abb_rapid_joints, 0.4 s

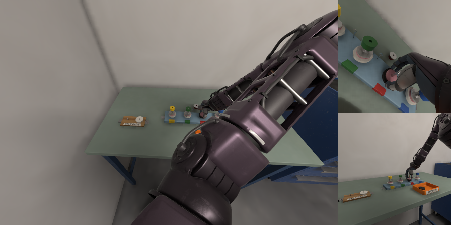R joints 36 132 -100 123 9 -25 127, 130 -558 901, 1 0 -100, 48 -88 0, 35, tips 13 15 105, 20 63 106, 5 63 105, -9 33 56, -18 33 50. Torso joints 648. Base. Head -61 46. Camera 88 -74 1370, 34 -61 -72, -88 -48 0
MoveAbsJ [36.4,131.9,-100.0,123.1,8.9,-24.8,127.1], vmax, fine, tool0;
g_MoveTo 35.0;
Set_thumb [12.9,15.3,104.6];
Set_index [20.5,63.2,105.6];
Set_middle [5.0,62.6,105.4];
Set_ring [-8.7,33.4,55.7];
Set_little [-18.4,32.9,50.1];
Set_torso [647.9];
Set_base [0.0,0.0,0.0];
Set_head [-61.2,46.0];

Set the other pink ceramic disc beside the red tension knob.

MoveAbsJ [36.4,131.8,-100.0,122.9,9.0,-24.7,127.1], vmax, fine, tool0;
g_MoveTo 15.4;
Set_thumb [13.0,21.4,104.6];
Set_index [19.5,57.2,105.6];
Set_middle [5.0,57.6,105.3];
Set_ring [-8.7,34.0,55.4];
Set_little [-18.2,32.8,50.1];
Set_base [-0.1,0.0,0.0];
